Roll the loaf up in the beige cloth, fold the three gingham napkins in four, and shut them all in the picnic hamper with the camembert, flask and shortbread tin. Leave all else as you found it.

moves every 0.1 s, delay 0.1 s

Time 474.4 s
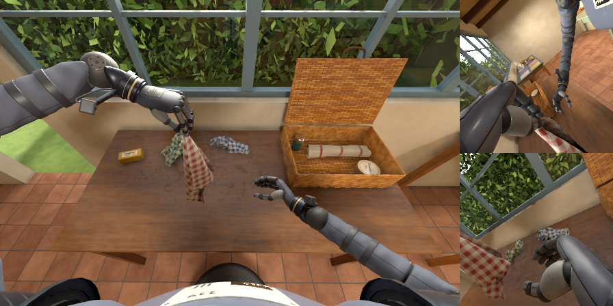C552 R528653326405529512512500599040t515520625i521574625m504575625r488575621l472577609e614612237 L471585334534594494407534516000t513460625i520450625m504451626r487453622l472451609e379552286 E500552

R499499499 L502499496500511500500
R499499500500501499500 L502500496500511500500
R499499499 L502500497500511500500
L503500497500511500500
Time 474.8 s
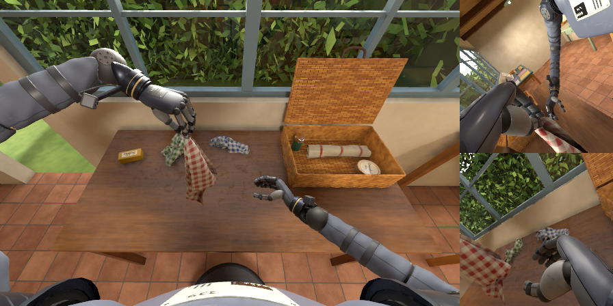C552 R527652326406531512513499599040t515519625i521574625m504575625r488575621l472577609e615612237 L472585332533594489411534531000t513460625i520450625m504451626r487453622l472451609e383553290 E500552

R499499499499500499500 L503500496500511501500
R499499499 L503500496500511501500e510498511
R499499499500501499500 L502499497500511500500e510497510
R499498499 L502499497500511500500
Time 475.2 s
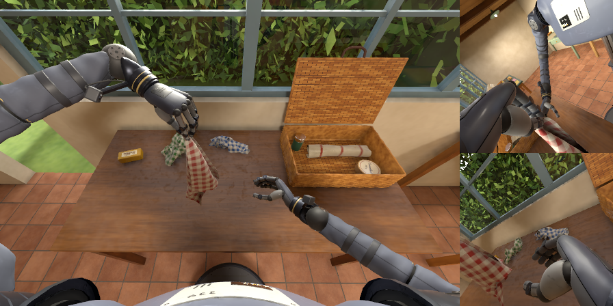C552 R527652326406532512513500599040t515519625i521574625m504575625r488575621l472577609e615611237 L473585331530594484417534543000t513460625i520450625m504451626r487453622l472451609e387553295 E500552

R499498499500500499500 L502499496500511500500
R499500499500500499500 L502501496500511500500
R499499499500501499500 L503500496500511500500
L502500497500510500500
